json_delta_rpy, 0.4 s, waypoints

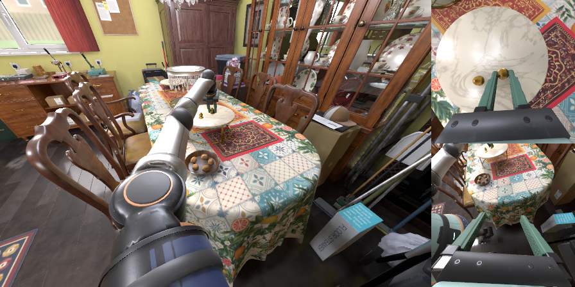R 402 -49 348, 5 77 -64, 95 -24 -21, 80. L 422 793 184, 28 41 -87, 83 -55 1, 24. Camera 80 78 515, 37 73 -58, 89 -45 0

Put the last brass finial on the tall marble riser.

{"right": {"position": {"x": -0.1, "y": 0.1, "z": 0.0}}, "left": {"position": {"x": 0.0, "y": 0.5, "z": -6.6}, "rotation": {"roll": 0.3, "pitch": -0.2, "yaw": 0.0}, "grip": 0.28}}
